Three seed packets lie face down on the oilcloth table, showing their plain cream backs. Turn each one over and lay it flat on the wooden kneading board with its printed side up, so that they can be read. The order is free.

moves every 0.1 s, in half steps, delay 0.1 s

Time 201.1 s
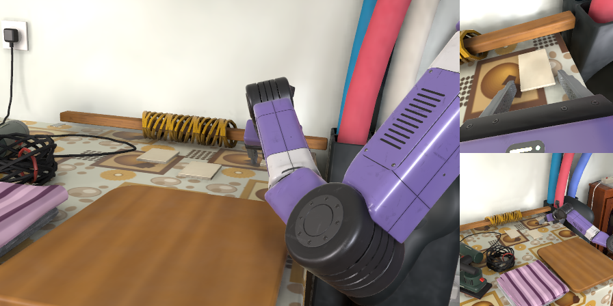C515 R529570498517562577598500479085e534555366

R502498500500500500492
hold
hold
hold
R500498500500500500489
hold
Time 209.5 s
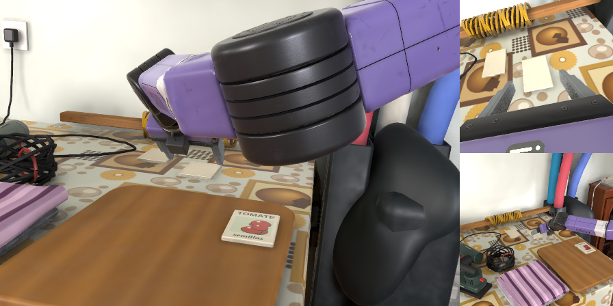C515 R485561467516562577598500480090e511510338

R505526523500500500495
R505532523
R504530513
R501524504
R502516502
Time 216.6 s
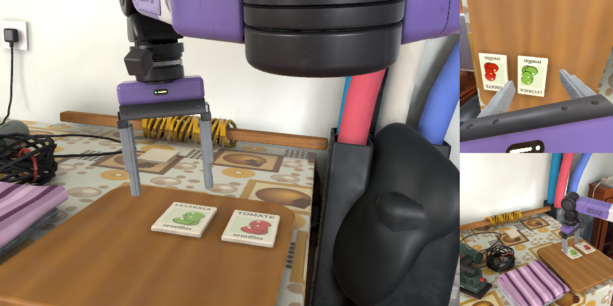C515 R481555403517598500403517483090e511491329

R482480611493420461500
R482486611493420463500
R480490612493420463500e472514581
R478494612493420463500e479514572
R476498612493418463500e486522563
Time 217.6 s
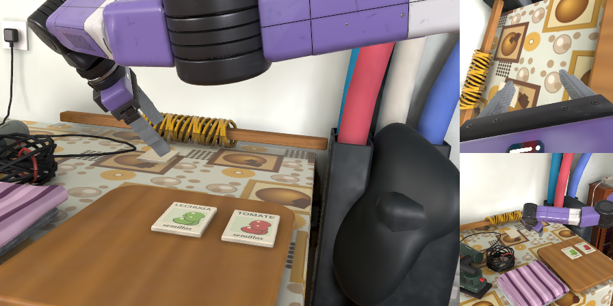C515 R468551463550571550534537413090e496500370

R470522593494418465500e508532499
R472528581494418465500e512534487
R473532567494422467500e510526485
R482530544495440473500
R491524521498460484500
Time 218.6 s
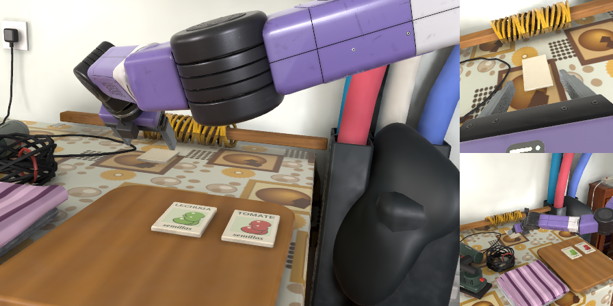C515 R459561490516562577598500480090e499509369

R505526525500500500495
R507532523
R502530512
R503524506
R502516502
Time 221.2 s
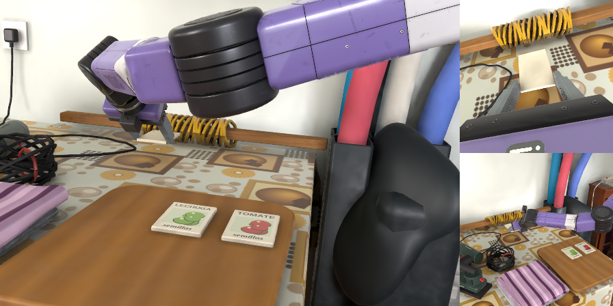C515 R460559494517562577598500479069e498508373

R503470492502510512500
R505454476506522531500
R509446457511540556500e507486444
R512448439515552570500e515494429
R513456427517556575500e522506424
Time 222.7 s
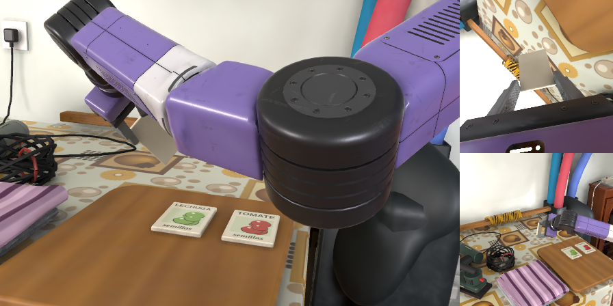C515 R464541442512556582438568462069e520520332

R497508409515556574500e533522480
R497510415515552570500e528518483
R497516425513546560500
R498520437508534545500
R494522449500522530500
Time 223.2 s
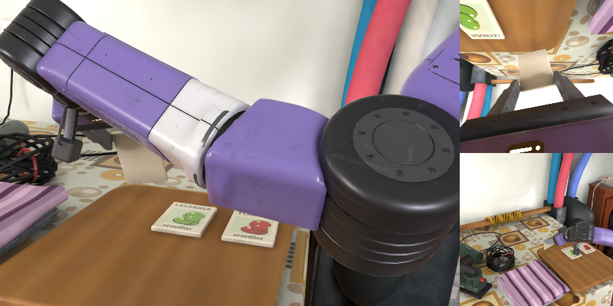C515 R464544418515554583401513510069e529526327

R494524453490510515500
R493522457477502507500
R493522461465500508500e489454476
R494524465455500508500
R494528467452500510500
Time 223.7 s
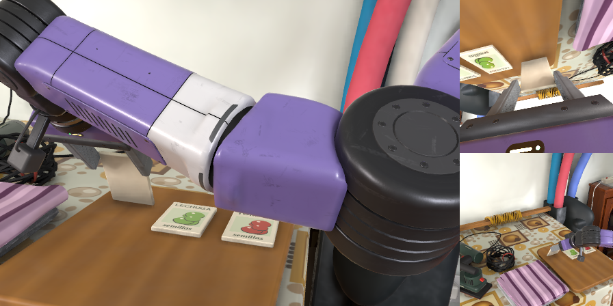C515 R462551404514570570402500520069e528518322

R496530471452500510500
R497532475452500510500
R497534479452500510500e471452504
R496534481452500510497e466452512
R498534486452500510500e463458520
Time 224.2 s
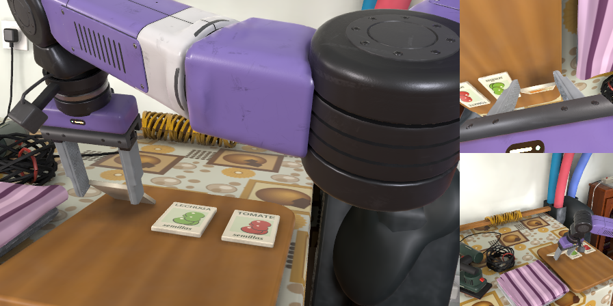C515 R460559397507592538402500520069e523509321

R499532490454500510500
R499526494463498507500
R500518498473500505500
R500508500485500504513
R502502500
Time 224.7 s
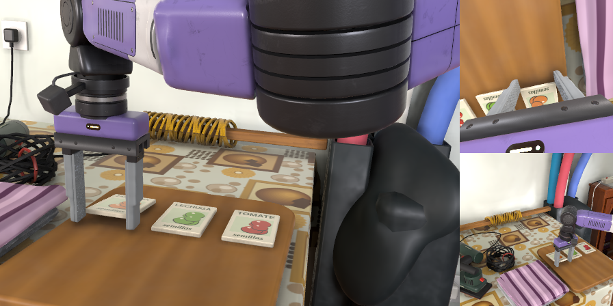C515 R460567394500600501402500520069e514501328

R502498500498500500500
hold
hold
hold
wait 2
R502482500
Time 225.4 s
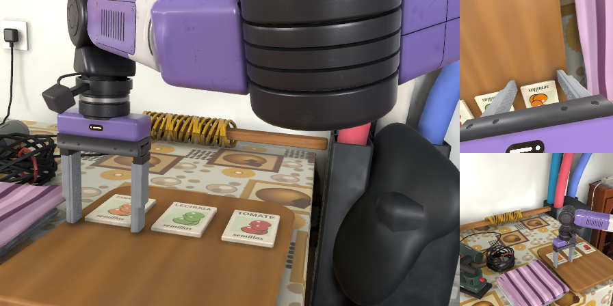C515 R460567394500600500402500519082e514501328

R502460500500500500528
R502432502
R500412502e490450497
R502402502e488442500
R502404500e489458505
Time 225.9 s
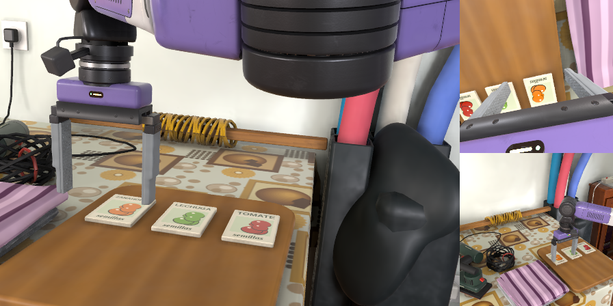C515 R460554394500600500402500520110e513494328

R502424502e493480505
R502450502e495496505
R500476500e495504507
R500492500
hold
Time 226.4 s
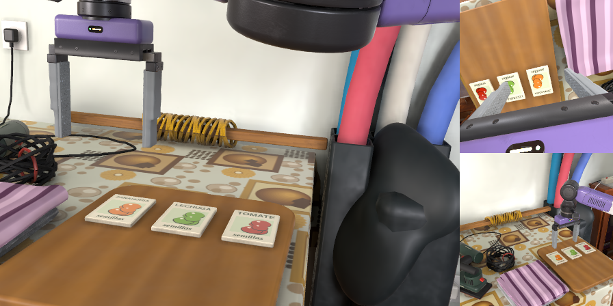C515 R460537394500600500402500520110e511489329

hold
hold
hold
hold
hold
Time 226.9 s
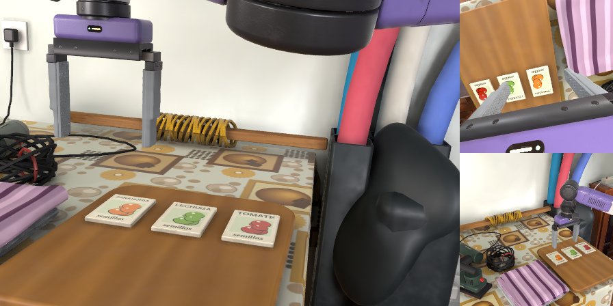C515 R460538394500600500402500519110e511489329

hold
hold
hold
hold
hold
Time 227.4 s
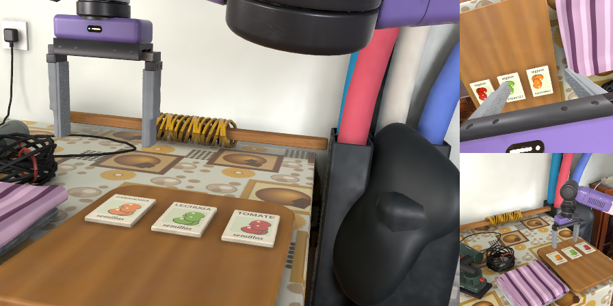C515 R460538394500600500402500519110e511489329

done
